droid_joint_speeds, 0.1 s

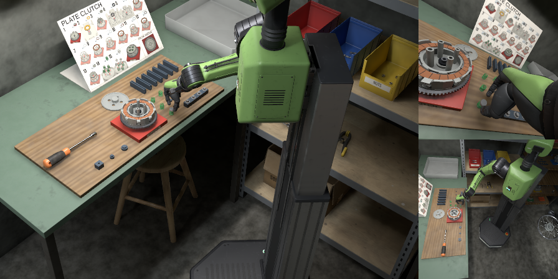R joints -28 42 124 -82 86, 319 -385 909, 4 2 -100, 51 -86 0, 15, tips 15 26 125, 15 68 125, 7 43 74, -10 40 66. Torso joints 826. Base. Camera 318 1284 2317, -6 -72 -69, -100 5 4

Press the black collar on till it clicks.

[0.07, 0.07, 0.18, -0.18, -0.18, 0.93, 0.000, 0.029, 0.000, 0.000, -0.024, 0.000, 0.000, 0.000, 0.000, 0.000, 0.000, 0.000, -0.001, 0.000, 0.000, 0.00]
